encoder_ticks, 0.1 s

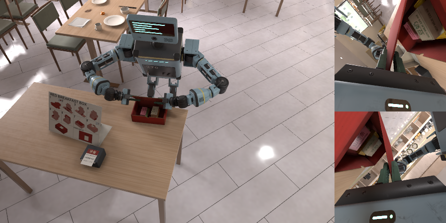R joints 105 55 -85 108 147 -55 -40, 432 -94 165, -27 89 -36, -80 0 60, 9. L joints 103 48 -85 110 144 -43 -35, 435 35 166, -21 -93 -31, 78 3 -62, 18. Torso joints 372. Base. Camera 1593 287 1410, -65 -10 -76, -14 99 0
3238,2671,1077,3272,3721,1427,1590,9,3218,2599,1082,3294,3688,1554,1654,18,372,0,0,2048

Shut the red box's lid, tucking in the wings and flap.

3237,2666,1078,3270,3723,1422,1586,0,3218,2620,1092,3289,3695,1519,1653,28,372,0,0,2048
